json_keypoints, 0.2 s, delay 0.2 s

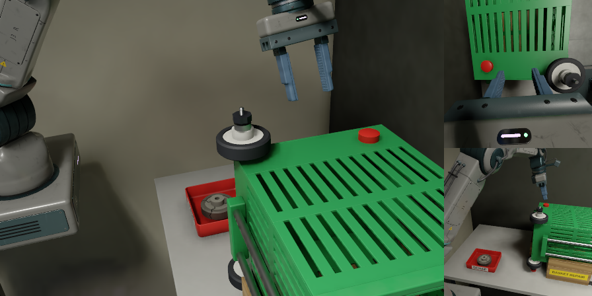R 598 -336 443, 10 -31 -95, -100 -1 -10, 50. Base. Camera 307 -927 691, 20 86 -47, 96 -27 -7
{"arm": {"points": [586.3, -298.6, 556.2, 632.6, -335.0, 446.0, 562.9, -336.0, 439.2]}, "base": [0.0, 0.0, 0.000]}

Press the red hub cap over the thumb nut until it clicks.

{"arm": {"points": [621.5, -294.4, 542.9, 678.8, -332.4, 438.6, 612.3, -353.6, 433.2]}}
